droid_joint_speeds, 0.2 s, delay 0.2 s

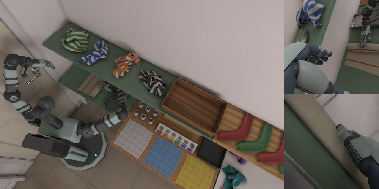R joints 133 54 19 100 -23 -38 -85, 508 -193 -9, 17 48 -86, 27 82 51, 25, tips 47 87 62, 23 121 80, 4 129 85, -15 122 81. L joints 170 13 38 43 -45 -104 22, 347 103 462, 6 5 -100, -66 76 0, 81, tips 13 10 103, 18 -89 104, 3 -90 105, -11 -90 102. Torso joints 437. Base. Camera -144 -602 1431, 42 3 -91, 19 -98 6

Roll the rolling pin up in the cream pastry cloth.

[-0.08, -0.11, 0.09, 0.00, -0.02, 0.11, 0.06, 0.71, 0.000, 0.000, 0.000, 0.000, 0.000, 0.000, -0.005, 0.002, -0.003, 0.000, -0.004, 0.006, 0.00, 0.00, 0.00, 0.00, 0.00, 0.00, 0.00, 0.00, 0.000, 0.000, 0.000, 0.000, 0.000, 0.000, 0.000, 0.000, 0.000, 0.000, 0.000, 0.000, 0.000, 0.000, 0.000, 0.00]
